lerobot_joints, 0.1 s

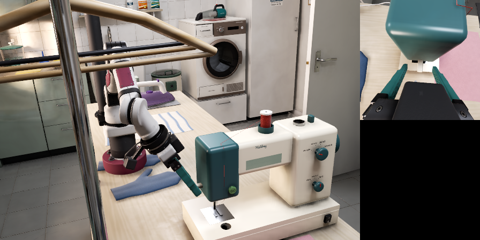R joints 92 47 66 7 84 -128, 101 -510 1078, 50 0 -87, 0 -100 0, 68. Camera -126 -1206 1527, 27 89 -36, 95 -31 -6
{"j1.pos": 92.3, "j2.pos": 47.4, "j3.pos": 65.9, "j4.pos": 7.4, "j5.pos": 84.4, "j6.pos": -128.5, "grip.pos": 85}

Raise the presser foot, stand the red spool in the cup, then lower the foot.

{"j1.pos": 94.5, "j2.pos": 45.8, "j3.pos": 61.7, "j4.pos": 3.2, "j5.pos": 92.2, "j6.pos": -130.2, "grip.pos": 100}
